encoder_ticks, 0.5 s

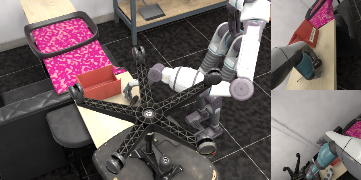R joints 81 62 -21 137 -107 81 -50, 548 -176 730, 40 85 -33, 83 -49 -25, 119, tips 21 -14 152, 30 130 154, 6 130 155. L joints 47 38 -55 102 31 -53 -4, 674 97 23, 25 19 -95, -61 80 0, 49, tips 22 -23 153, 30 -93 155, 6 -93 154. Torso joints 531. Camera 1181 1247 1388, -28 -64 -72, -90 43 -3
2971,2758,1809,3604,833,2973,1474,119,21,-14,152,30,130,154,6,130,155,2579,2476,1421,3211,2399,1445,2006,49,22,-23,153,30,-93,155,6,-93,154,531

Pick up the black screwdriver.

2973,2757,1808,3604,833,2974,1474,119,21,-14,152,30,130,154,6,130,155,2580,2476,1420,3209,2398,1442,2006,33,22,-30,153,29,-84,155,6,-83,154,531
